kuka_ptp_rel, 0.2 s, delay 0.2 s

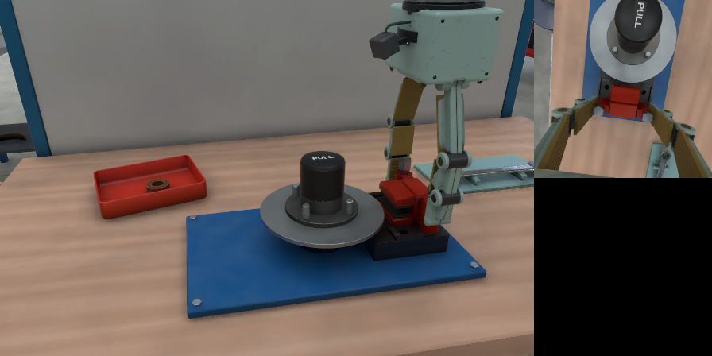R joints 44 47 90 0 43 46, 652 -595 79, 0 0 -100, 100 0 0, 108. Torso joints 145. Camera 144 -305 372, 89 -14 -44, -16 -99 -3

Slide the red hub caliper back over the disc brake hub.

PTP_REL {A1 -0.24, A2 -0.20, A3 0.48, A4 -0.06, A5 -0.28, A6 0.29}
GRIP(102.6)
